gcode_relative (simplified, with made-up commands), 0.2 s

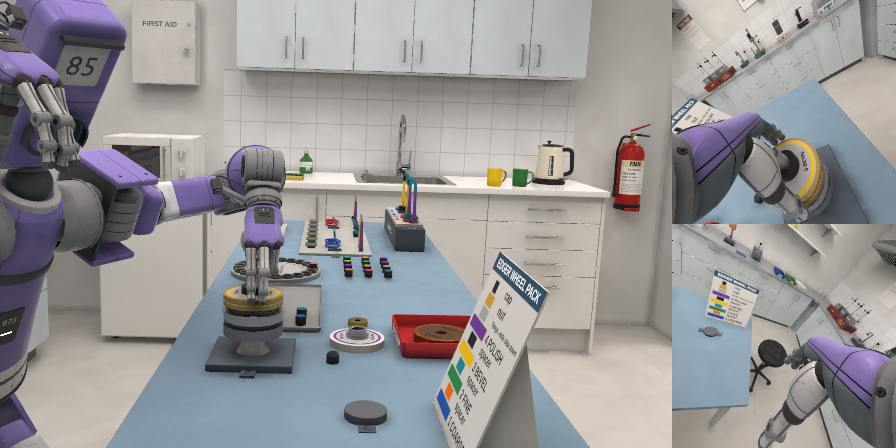R 371 -198 363, 0 0 -100, 100 0 0, 96, tips 15 -12 123, 21 106 124, 4 106 125, -13 107 122. L 376 222 123, -1 -4 -100, -64 77 -2, 96, tips 16 9 124, 23 -104 125, 6 -104 125, -10 -43 55. Base. Camera 1038 -720 427, -47 87 -17, 88 48 3

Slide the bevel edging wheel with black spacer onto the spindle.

T2 G91 G1 X7.5 Y10.2 Z19.2
T2 M100 (thumb) 0.0 2.0 -0.4
T2 M100 (middle) 0.0 -1.0 0.0
T2 M100 (ring) 0.0 0.0 1.1
